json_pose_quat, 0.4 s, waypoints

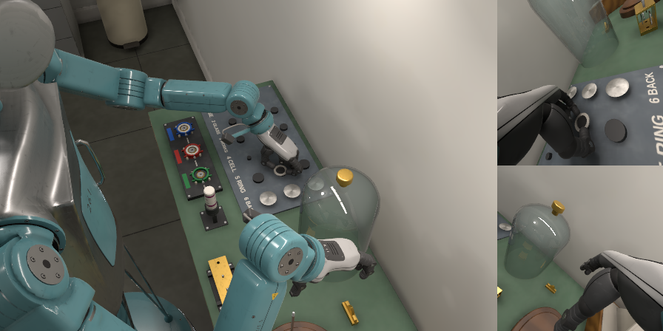R 478 -284 218, 0 0 -100, 100 0 0, 96, tips 15 -12 123, 21 106 124, 4 106 125. L 554 111 5, 0 0 -100, -71 71 0, 16, tips 17 -25 107, 17 -68 108, 6 -43 69. Base. Camera 261 -584 955, 18 61 -77, 94 -33 -4
{"right": {"position": [0.478, -0.284, 0.218], "rotation": [0.000, 0.707, 0.707, 0.000], "gripper": 0.096, "thumb": [0.015, -0.012, 0.123], "index": [0.021, 0.106, 0.124], "middle": [0.004, 0.106, 0.125]}, "left": {"position": [0.554, 0.111, 0.005], "rotation": [0.000, -0.383, 0.924, -0.001], "gripper": 0.016, "thumb": [0.017, -0.025, 0.107], "index": [0.017, -0.068, 0.108], "middle": [0.006, -0.043, 0.069]}, "base": [0.000, 0.000, 0.000]}

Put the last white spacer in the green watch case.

{"left": {"position": [0.550, 0.113, 0.023], "gripper": 0.001, "thumb": [0.017, -0.028, 0.106], "index": [0.017, -0.063, 0.107], "middle": [0.006, -0.043, 0.065]}}
